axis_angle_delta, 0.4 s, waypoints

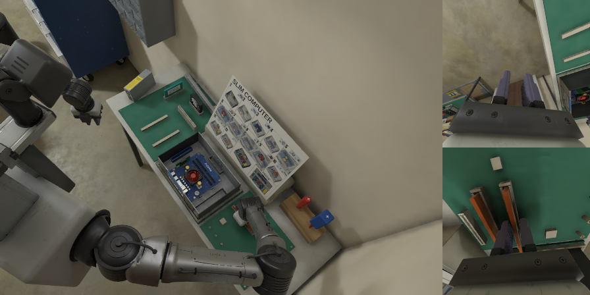R 381 -462 32, -1 0 -100, -91 42 0, 18. L 391 231 202, 0 -1 -100, 50 -87 1, 24. Base. Camera 46 -431 1254, 42 15 -90, 47 -88 8

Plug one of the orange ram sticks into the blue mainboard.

right position: 0.0 -0.1 0.1; rotation: 0.67 -0.21 -0.71 0.7; gripper: 0.0
left position: 0.0 -0.1 0.0; rotation: 0.54 0.42 -0.73 0.3
base: 0.0 0.0 0.0
